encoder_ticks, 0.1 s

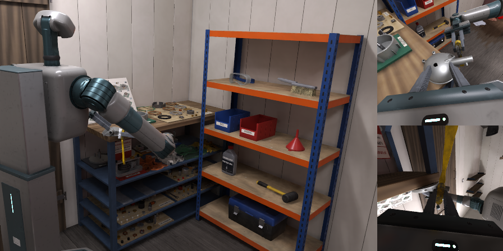R joints 45 16 -57 59 -40 85 -85, 548 59 882, -46 88 7, -85 -46 25, 21. L joints 89 64 -117 128 -139 23 38, 555 188 905, 47 -60 -65, -78 -62 0, 58. Torso joints 709. Base. Camera -823 -1152 1470, 84 47 -28, 50 -86 4
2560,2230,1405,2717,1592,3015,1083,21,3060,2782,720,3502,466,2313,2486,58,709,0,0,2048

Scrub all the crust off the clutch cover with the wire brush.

2561,2187,1408,2634,1620,3094,1052,0,3055,2771,714,3492,472,2318,2487,58,708,0,0,2048
